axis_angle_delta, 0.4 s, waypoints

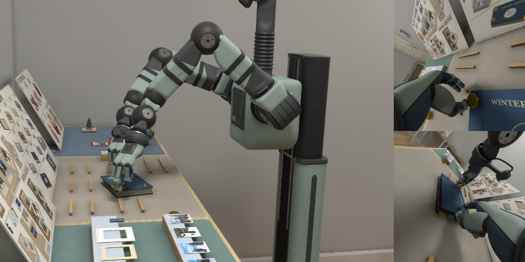R 522 75 19, 8 20 -98, 34 91 22, 0, tips 28 66 79, 23 87 104, 5 34 54, -8 31 49. L 529 270 37, 1 1 -100, -55 -84 -1, 25, tips 8 -25 102, 20 -62 105, 5 -62 105, -9 -33 56. Base. Camera 655 1667 469, -22 -96 -19, -97 22 3

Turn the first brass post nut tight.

right position: -0.3 -0.3 -0.8; rotation: -0.94 0.33 0.06 2.2; thumb: -0.1 0.1 0.0; index: 0.1 -0.5 0.2; middle: 0.0 0.0 0.0; ring: 0.0 0.0 0.0
left position: 0.1 -1.0 -0.3; rotation: -0.11 0.01 0.99 8.2; gripper: 5.2; thumb: 1.3 2.8 0.2; index: 0.0 0.0 0.0; middle: 0.0 0.1 0.0; ring: 0.0 0.0 0.0
base: 0.0 0.0 0.0
